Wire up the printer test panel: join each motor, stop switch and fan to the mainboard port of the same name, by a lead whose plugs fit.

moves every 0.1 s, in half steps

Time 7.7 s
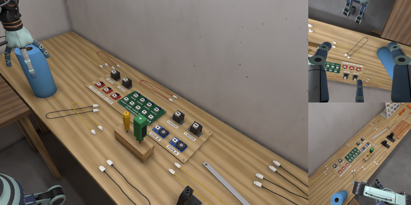C544 R382622426500600500448500586142t500418647i571541647m429541647e357580346

Rt500501500i499500500m501500500
R504510498t500512500i490494500m510494500
R510518498497500499500
R519528498494502496500t500511500i491495500m509495500
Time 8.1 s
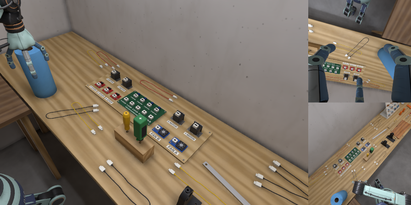C544 R383625426500600498449502586126t500429647i562535647m438535647e357580346

R527536496490504493500t500507499i491495499m509495499
R529542495489506490500t500506500i491495500m509495500
R529544495486504489500t500505500i491495500m509495500
R528542494486504489500t500506500i490494500m510494500
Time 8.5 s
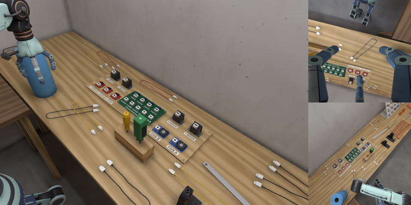C544 R389634425507599489452514587106t500436647i552530647m448530647e358581349

R529544495486504489500t500507500i490494500m510494500
R529542495486502489500t500508500i490494500m510494500
R529544495486502489500t500508500i490494500m510494500
R529544495486502489500t500508500i490494500m510494500
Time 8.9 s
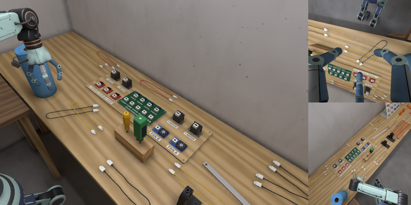C544 R396643423515596478455526585082t500446647i540523647m460523647e359581353

R529544495486500489500t500508500i490494500m510494500
R529544495486500489500t500508500i489494500m511494500
R529544495484500490500t500511500i489494500m511494500
R529544495484500490500t500512500i489494500m511494500
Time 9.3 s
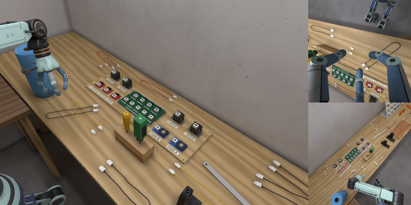C544 R403653422522592467458539582056t500457647i528516647m472516647e361583359

R529544495486498489500t500512500i489494500m511494500
R529544495486498489500t500512500i495497500m505497500
R528544494484498490500t500513500i495497500m505497500
R529544495485498492500t500513500
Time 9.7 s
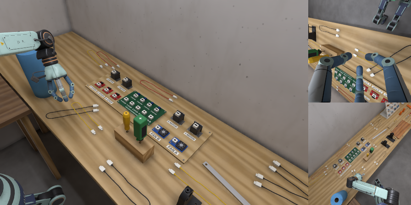C544 R409662420529586458460551576034t500472647i520512647m480512647e364585366

R529544495487496491500t500505498i490494496m510494496
R531544495487496491500t500517491i475486485m525486485
R530544493485496492500t500502500i501500500m499500500
R529544495485496492500
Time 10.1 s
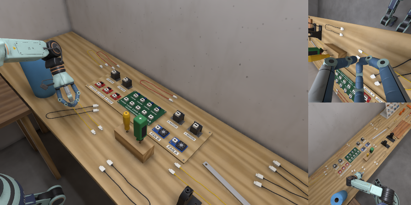C544 R416672419536579450462562569009t500483644i509505642m491505642e367588373

R529544495487494491500
R528544494488494492500
R528546494488494492500
R527546496488494492500
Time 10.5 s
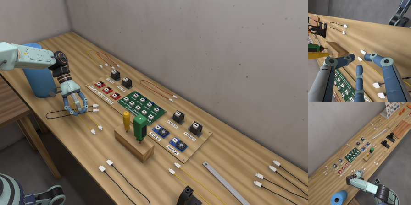C544 R422681418543571444463570561026t500479646i518510646m481510646e370592381

R526546494486494493500
R523546494487492495500
R521548493487490495500
R518550492487492495500
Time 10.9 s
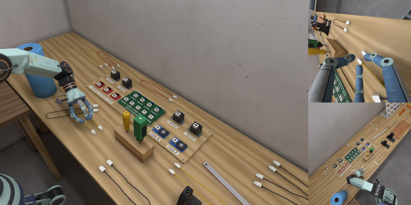C544 R427691416548563440462577551026t500479647i519510646m481510646e373598388

R515550491489494496500
R511544490493494499500
R506532493
R503520497
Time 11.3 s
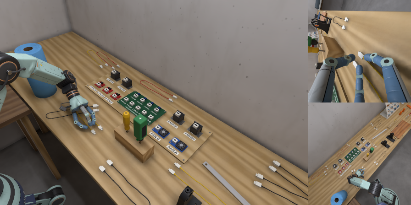C544 R429700414551560438462580546026t500479647i519510646m481510646e376602393

hold
R500502500
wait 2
R500498500
R500484500
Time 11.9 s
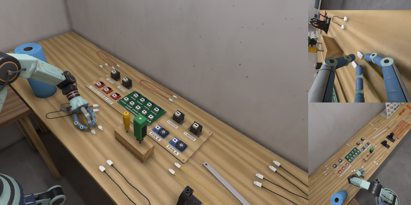C544 R430700414551560439462580546026t500479647i519510646m481510646e376603393

R500466500
R500446500
R500436500
R500444500
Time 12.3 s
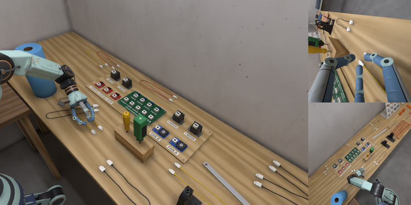C544 R430690414551560439462580547026t500479647i519510646m481510646e374598388

R499462498
R500482500
hold
hold
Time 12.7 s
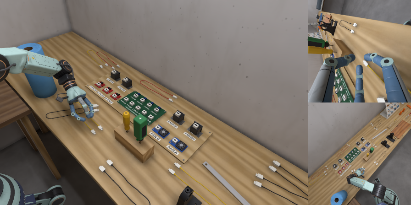C544 R430685414551560439461580546026t500479647i519510646m481510646e373597386

hold
B502499505
B510496518
B520492536
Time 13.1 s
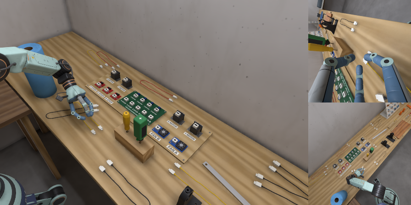C544 R429685418553560441460580545026t500479647i519510646m481510646e374597387

B528490551
B531488559
B531488559
B527490550
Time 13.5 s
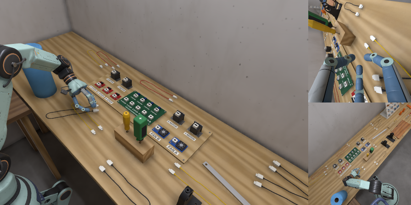C544 R430685433562560450453580538026t500479647i519510646m481510646e380597393

B519493536
B508497516
hold
hold
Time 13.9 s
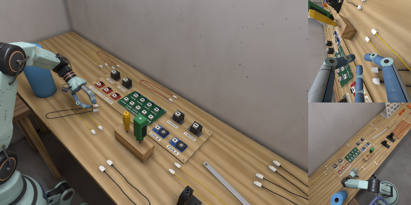C544 R429685437565560453451580535026t500479647i519510646m481510646e382597396

hold
hold
hold
hold
R499504478500504500500
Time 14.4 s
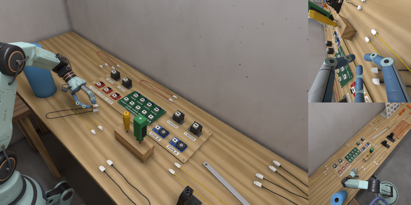C544 R430685437565560453451580535026t500479647i519510646m481510646e382597396

R497510455500508500500
R497516435500518500500
R496524425500528500500
R499542426500534500500
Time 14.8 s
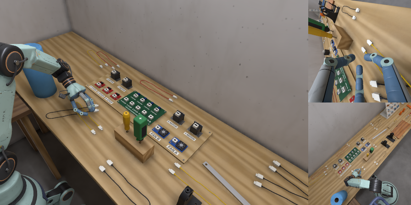C544 R429688424558560446456580542026t500479647i519510646m481510646e383595392

R504554437498532501500
R506554462498520501500
R507542481
R504524494
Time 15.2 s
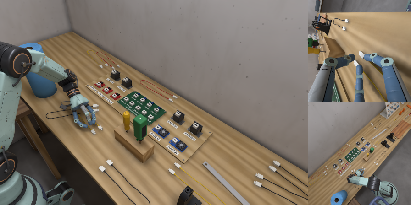C544 R430699415549560437463580547026t500479647i519510646m481510646e387598396

R501510497
hold
hold
hold
R502502499
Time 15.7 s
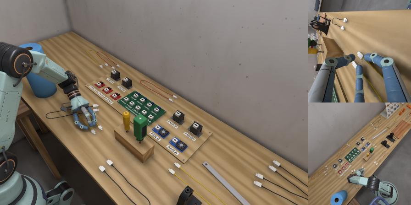C544 R430700414549560437463580547026t500479647i519510646m481510646e387598396

R505504496500498500500
R506504493500496500500
R505504491
R505506491500496500500
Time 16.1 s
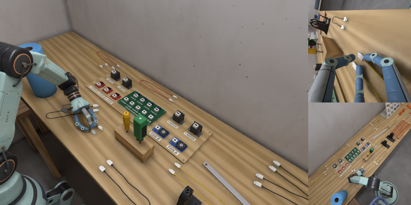C544 R431701413551560438462580546026t500479647i519510646m481510646e387598396

R505506491500496500500
R505504491500496500500
R505504491500496500500
R507506490500496500500
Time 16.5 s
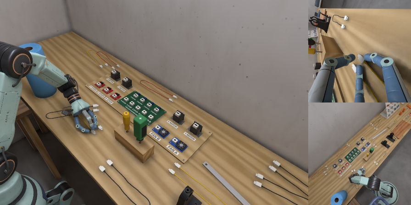C544 R432702411553560440461580545026t500479647i519510646m481510646e387597395

R507506492
R506504493500496500500
R506506493
R502506495
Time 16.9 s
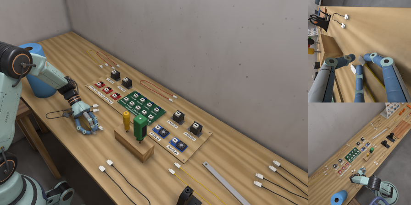C544 R433703410554560441460580544025t500479647i518509646m481509646e388597394

R500500500m500501500
R500498500i500502501
Rm501502501
hold
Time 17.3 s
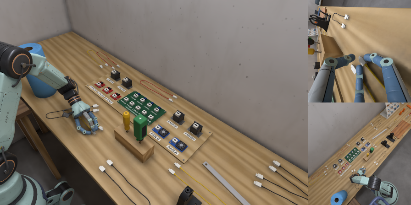C544 R433703409554560441460580544026t500479647i518510647m481510647e387597394

hold
hold
R501502497t500505500i495498500m505498500
R501504497
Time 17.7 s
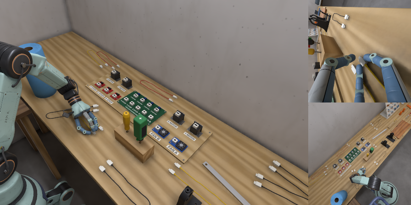C544 R433703409554560441460580544021t500481647i516509647m484509647e388597394

R500504500t500505500i495498500m505497500
R501504502t500505500i495498500m505497500
R500504500t500505500i499500500m501500500
R500506500t500505500m501501499
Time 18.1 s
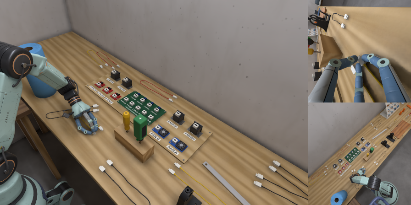C544 R433704409554560441460580544013t500487647i514506647m486506647e388597394

Rt500505500
R502506499t500505500
R502506499t500505500i500503500
R502508499t500505500
